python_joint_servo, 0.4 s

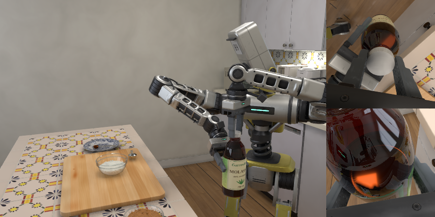R joints -61 139 50 137 -164 37 98, 416 -28 133, 61 61 -52, 71 -71 0, 79. L joints 112 6 -82 78 -70 103 -30, 413 -30 257, 1 0 -100, 96 -28 1, 38. Torso joints 422. Camera 1367 199 568, -86 -46 -22, -47 88 -2
right.servo_j([-1.058, 2.425, 0.876, 2.394, -2.866, 0.648, 1.712])
right.gripper.move(0.079)
left.servo_j([1.960, 0.112, -1.438, 1.370, -1.227, 1.805, -0.529])
left.gripper.move(0.038)
torso.move(0.422)

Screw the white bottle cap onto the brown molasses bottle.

right.servo_j([-1.059, 2.418, 0.880, 2.399, -2.874, 0.650, 1.714])
right.gripper.move(0.069)
left.servo_j([1.973, 0.118, -1.456, 1.381, -1.210, 1.783, -1.373])
left.gripper.move(0.028)
